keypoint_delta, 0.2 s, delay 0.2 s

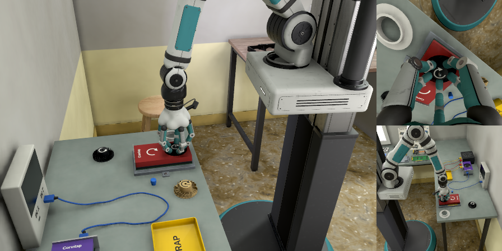R -44 630 914, 0 100 0, -13 0 -99, 34, tips 0 -24 146, 25 -8 147, 15 21 146, -15 21 147, -23 -7 147. Base. Camera 686, 0 52 86, 100 0 0

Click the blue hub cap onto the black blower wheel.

R494467486504499528497499473t500485500i513495500m508511500r492510500l486495500
